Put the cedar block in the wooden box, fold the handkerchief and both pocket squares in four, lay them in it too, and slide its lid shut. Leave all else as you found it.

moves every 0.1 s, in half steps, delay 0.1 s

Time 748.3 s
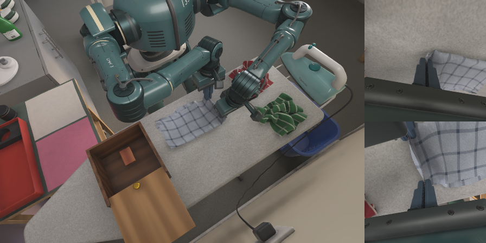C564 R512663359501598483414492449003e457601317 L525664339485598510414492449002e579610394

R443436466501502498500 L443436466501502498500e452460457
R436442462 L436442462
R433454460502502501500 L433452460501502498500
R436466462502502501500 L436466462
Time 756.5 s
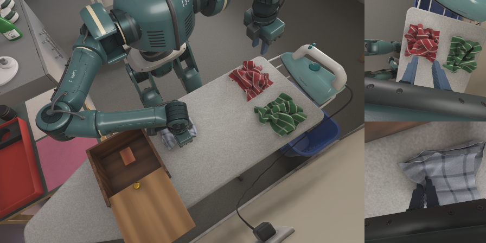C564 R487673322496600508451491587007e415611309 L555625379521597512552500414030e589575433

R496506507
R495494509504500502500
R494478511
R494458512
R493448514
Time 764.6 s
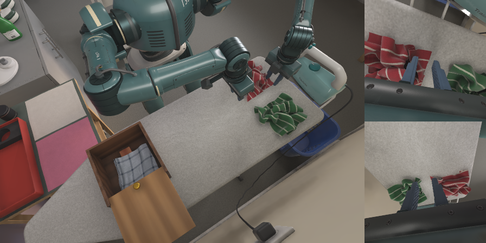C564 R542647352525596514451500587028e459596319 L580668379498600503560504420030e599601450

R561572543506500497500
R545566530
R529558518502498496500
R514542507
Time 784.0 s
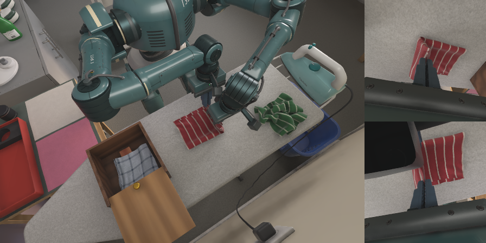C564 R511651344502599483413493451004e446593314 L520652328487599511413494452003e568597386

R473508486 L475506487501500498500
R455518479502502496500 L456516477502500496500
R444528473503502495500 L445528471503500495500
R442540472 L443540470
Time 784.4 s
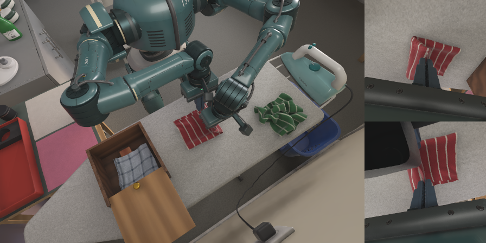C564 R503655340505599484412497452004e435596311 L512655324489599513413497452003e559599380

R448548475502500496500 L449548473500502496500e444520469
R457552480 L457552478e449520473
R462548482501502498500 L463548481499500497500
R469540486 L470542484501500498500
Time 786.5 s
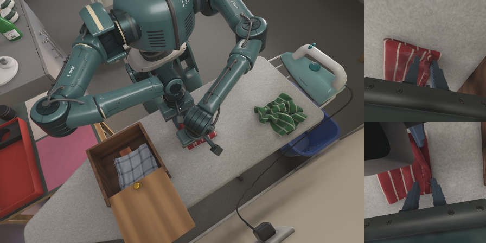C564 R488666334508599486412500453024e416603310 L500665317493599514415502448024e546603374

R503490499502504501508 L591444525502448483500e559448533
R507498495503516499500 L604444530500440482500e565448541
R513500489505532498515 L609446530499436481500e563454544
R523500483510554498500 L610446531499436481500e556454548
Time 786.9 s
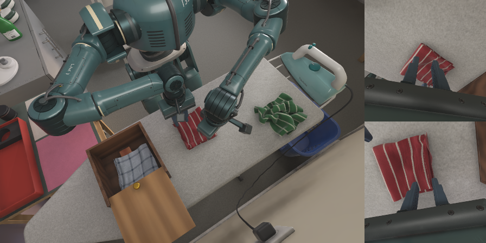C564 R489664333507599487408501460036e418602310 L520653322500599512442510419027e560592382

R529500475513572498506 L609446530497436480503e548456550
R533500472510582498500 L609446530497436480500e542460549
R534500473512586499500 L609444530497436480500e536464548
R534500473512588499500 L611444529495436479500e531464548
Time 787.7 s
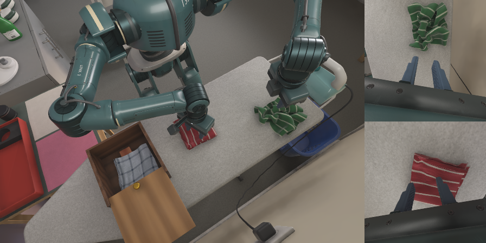C564 R503664321499600500430500571045e431604309 L568629335517598512536505407030e575577403

R515526488504542502500 L545476512496472491500
R508526493502522501500 L522488505
R502522496500508500500
R500512500 L500500500500500500500
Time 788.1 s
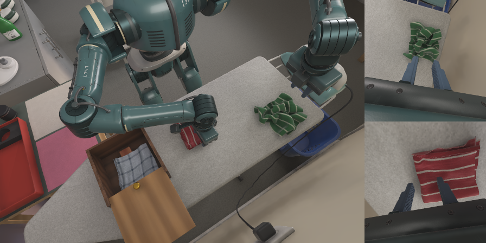C564 R506668319498600503452497588048e433606309 L577625337521597513552500415030e576576405

hold
hold
R500500500
hold
R499504497500504500500
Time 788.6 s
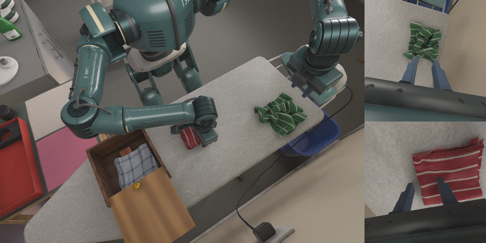C564 R506670319498600503452497588048e433607309 L577625337521597513552500415030e576576405

R498508495500506500500
R499514497500506500500
R500520500500506500500
R499522502
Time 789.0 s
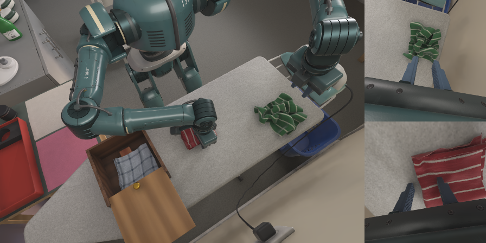C564 R506672319498600503456497590048e433608309 L577625337521597513552500415030e576576405

R499522502
R497518501
R497514501
R499512502
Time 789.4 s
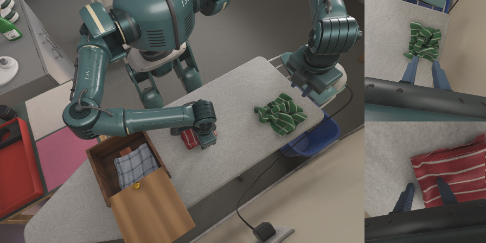C564 R506673319499600503456497590048e433609309 L577625337521597513552500415030e576576405

R499510502
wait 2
R497508505504500502482
R494508511505500503470
R492510516505498503500
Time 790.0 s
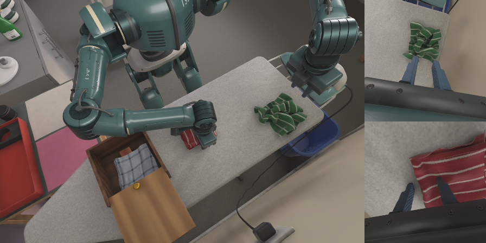C564 R506673319498600504457495590039e433609309 L577625337521597513552500415030e576576405

R491510518507498504473
R490510515507500504500
R491510513507500504492
R490512515
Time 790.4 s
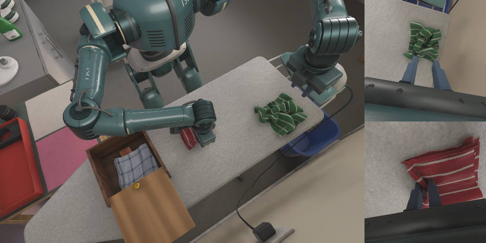C564 R505673322497600508456492590008e433609309 L577625337521597513552500415030e576576405

R490512515504500502495
R494512512
hold
R496510507
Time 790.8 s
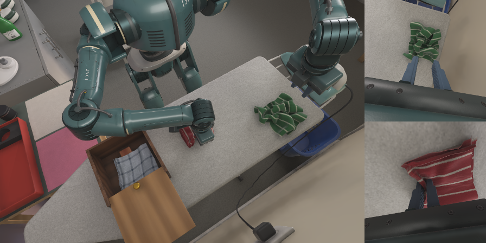C564 R504673323496600509457490590008e432610309 L577625337521597513552500415030e576576404

R496506507
R495496506
R494480508
R494460512
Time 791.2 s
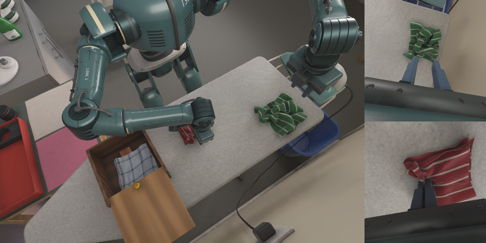C564 R503672324495599510457489589002e432609309 L577625337521597513552500415030e576576405

R494448515
R495456513
R495470509
R497484505
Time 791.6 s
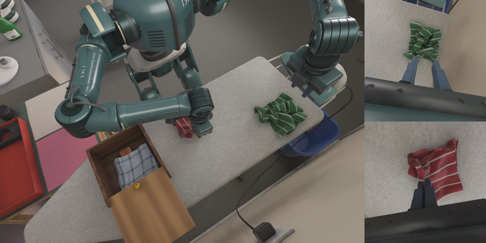C564 R502663327495599510456489589002e430605309 L577625337521597513552500415030e576576405

hold
hold
hold
R498486504
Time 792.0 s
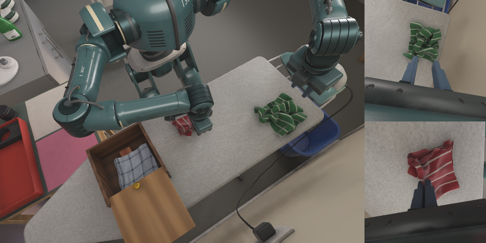C564 R502662328495599510456489589002e430604309 L577625337521597513552500415030e576576405

R495468509498498499500
R491444518495496497500
R486424522495494497500
R476412515495494497500
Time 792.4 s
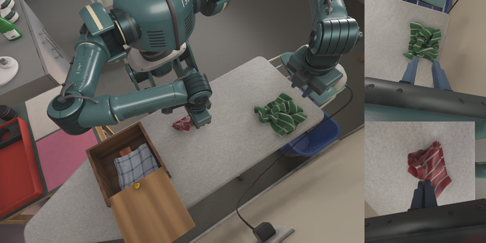C564 R500650331497600506454493588002e428599310 L577625337521597513552500415030e576576405

R465410502495494497500e463452510
R449410485495496497500
R439412470495496497500
R433422460496496498500
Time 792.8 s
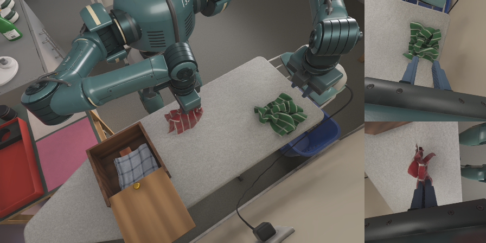C564 R489631329499600502451498587002e417590312 L577625337521597513552500415030e576576405

R427432455496496500500
R416448449e423494518
R408464447e412494526
R405480444e415504528
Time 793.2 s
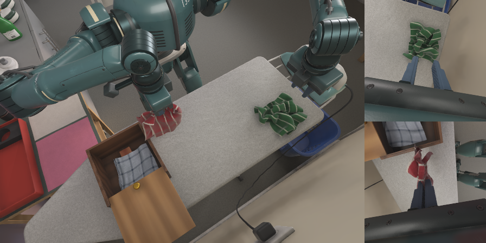C564 R471619318500600500449500586002e400588317 L577625337521597513552500415030e576576405

R407490445e423520525
R411500446e431530525
R413510450e437532526
R423522457 L500500500
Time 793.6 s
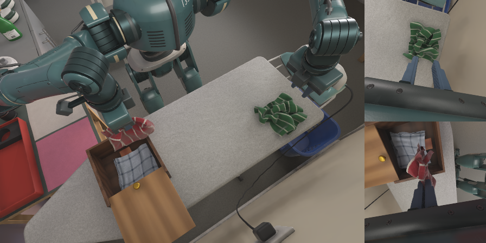C564 R452618307500600500449500586002e385594322 L577625337521597513552500415030e576576405

R438538468
R462560482
R482576495
R494580499
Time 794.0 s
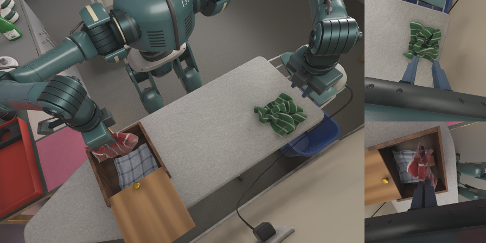C564 R442631302500600500449500586002e376601327 L577625337521597513552500415030e576576405

R500576496
R508566484498498499500
R516554474
R522548466495500497500
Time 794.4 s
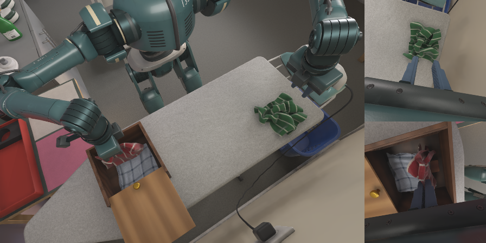C564 R444645299500600500448500586002e376605327 L577625337521597513552500415030e576576405

R524546463489500494500
R520544465484500492500
R518544469481500488500
R517540473481500488500
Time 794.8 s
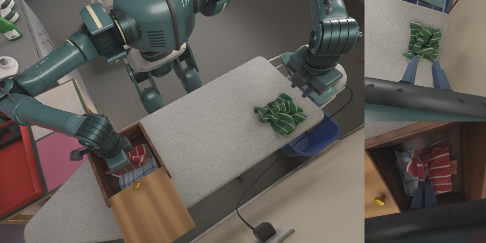C564 R449655292506599490449512585002e376608326 L577625337521597513552500415030e576576405

R516532474485500490500
R512522481489500494500
R506514488493500496500
R503506495
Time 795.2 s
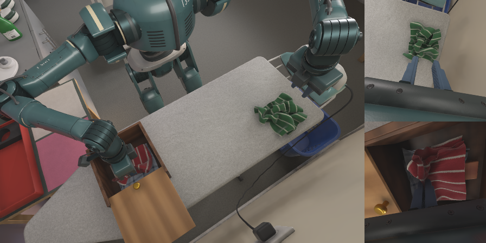C564 R451660287511598481450522584002e376609326 L577625337521597513552500415030e576576405

hold
hold
hold
R500498500500500500516 L504516513499500502500
R499496502 L510534528495500504500
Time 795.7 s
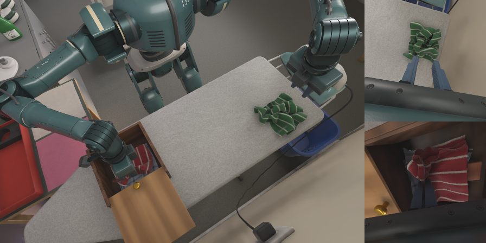C564 R451661287511598481450522584004e376609326 L577626338520597513552500415030e577576406

R499492502 L520558549491500509500
R498492504 L526578568488498514500e562530584
R498490504 L529592578487498516500
R499482506 L528596580487500516500
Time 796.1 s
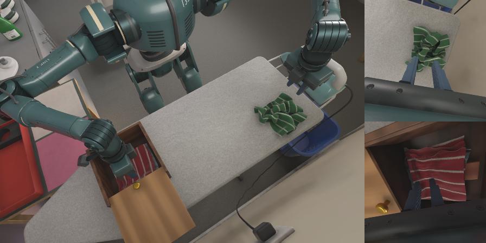C564 R451658288511597481450522584018e375609327 L583644353510599503553497415030e590583423

R511466513501500498500 L525594574488500514500
R527448521502500496503 L522588561492498511500
R550438533504500497500 L515578540495500509500e516534547
R571434542506500497505 L508566520497500505500
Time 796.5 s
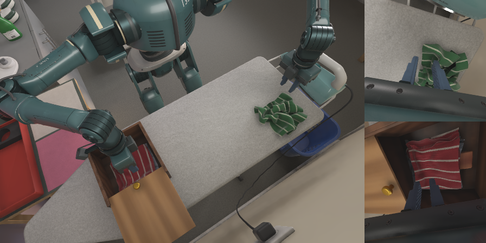C564 R459647294513598483450522584023e378606324 L587663364502600497553497415030e597594439

R585436549509500496500e564462464 L503546506
R592440553510502494500e572458466 L502530501
R596452555510502494500 L500514500
R599466556510500494503
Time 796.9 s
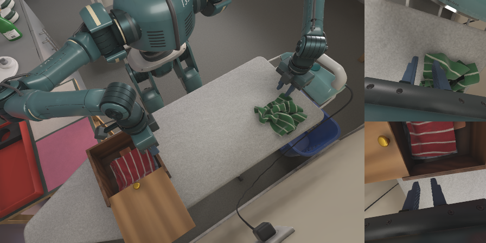C564 R476636304516598488452518586023e394598317 L588668365502600497554497416030e598597439

R603482558510500494500
R606494560508500493500
R607500563508500493500e595478487
R607500563508500493503
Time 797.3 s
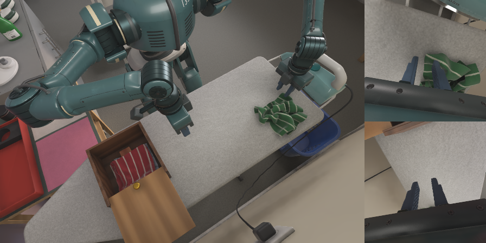C564 R499634317520598495452514587026e414594312 L588668365502600497554497416030e598597439

R607498563508500493500
R607502563510500494500
R604508559509500496500
R601518557507500495500
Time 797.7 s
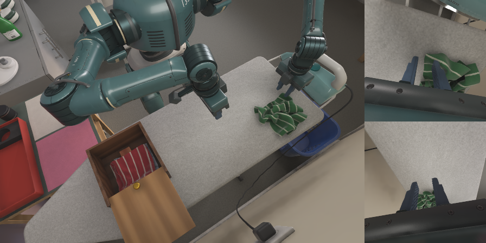C564 R522634330523597501453510588029e437592312 L588668365502600497554497416030e598597439

R596538555508500493500
R589556554508500493500
R585570549508500493500
R581576547508500493500
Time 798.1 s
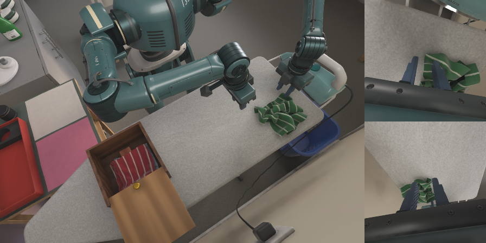C564 R542645342527596508453506588029e455598316 L588668365502600497554497416030e598597439

R574576541507500495500e561538525
R564572533505502496500
R544564523
R528556512501500498500
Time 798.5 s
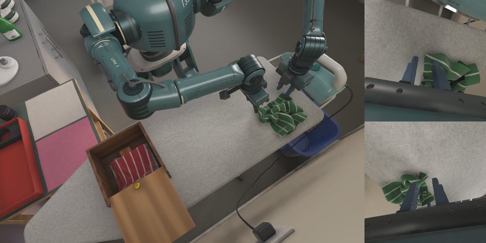C564 R556660350530595511454504589029e468606322 L588668365502600497554497416030e598597439

R515542506
R508528502
R504512500
hold
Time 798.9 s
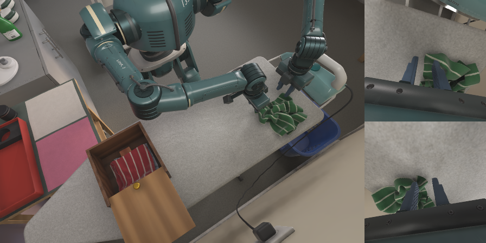C564 R559667350530595512454504589029e470610323 L588668365502600497554497416030e598597439

hold
R500500500
R508502506 L504502500
R518506514501500498500 L507506499
R519520512501502498500 L505520498
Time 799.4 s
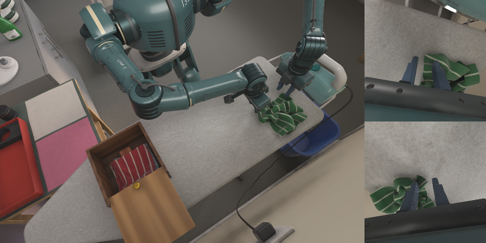C564 R560667352531594512454504589029e472611324 L588669365502600497554497416030e598597439

R515530506 L503532499500502500500
R510528503 L501532498
R505522503 L500522500
R504512502 L500514500
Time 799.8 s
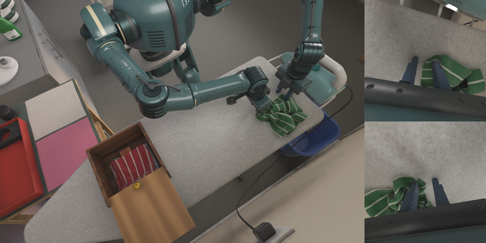C564 R563673353531594512455504589030e474614326 L589674364502600497553496415030e598599438

hold
L500508500
R501506503 L499508502500500500500
hold
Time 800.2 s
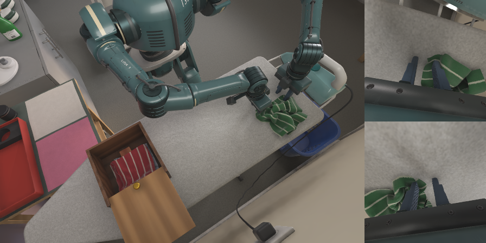C564 R563673353531594511455504589030e474614326 L589674364502600497553496415030e598599438

hold
R503506499500498500489 L501508498502500501489
R505506496496498498482 L503508495504500502481
R505506494496500498500 L506506492
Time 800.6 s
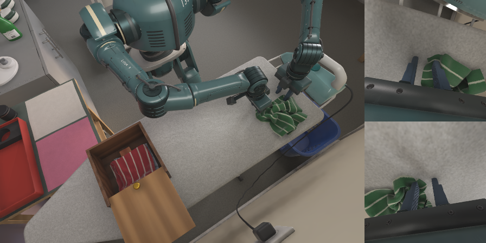C564 R563673352532594510455506589019e474613326 L589674363502600497553496415021e598599437

R504506493496500498488 L505508496502500501485
R503508495 L504508497500500500500
R503508495499500502495 L504508497498500499500
R504508493501500503500 L505508494496500498500
